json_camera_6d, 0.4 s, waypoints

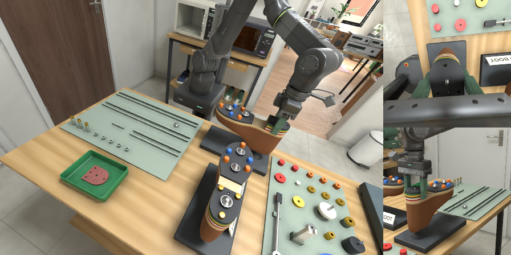R 296 -6 608, -15 73 66, -42 56 -72, 58. Base. Camera 541, 15 -73 -66
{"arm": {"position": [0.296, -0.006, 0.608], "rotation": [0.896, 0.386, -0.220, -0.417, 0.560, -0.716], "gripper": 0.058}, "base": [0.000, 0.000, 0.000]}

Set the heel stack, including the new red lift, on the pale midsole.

{"arm": {"position": [0.296, -0.006, 0.608], "rotation": [0.896, 0.387, -0.219, -0.417, 0.559, -0.717], "gripper": 0.075}, "base": [0.000, 0.000, 0.000]}
